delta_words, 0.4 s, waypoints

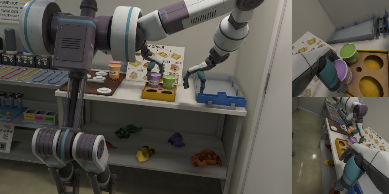R 311 510 1541, 0 100 -1, -74 0 68, 82, tips 21 7 153, 30 109 155, 6 109 155. L 94 542 1820, -1 100 1, -80 0 -61, 75, tips 21 -10 153, 30 -105 155, 6 -106 155. Base. Camera 1452, 2 35 93, 100 -6 0

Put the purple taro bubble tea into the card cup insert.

R near 1 open 1t500500500i500500500m500500500 L down 6 tipaway 0 close 15t501485499i500509500m500506499 B500500500
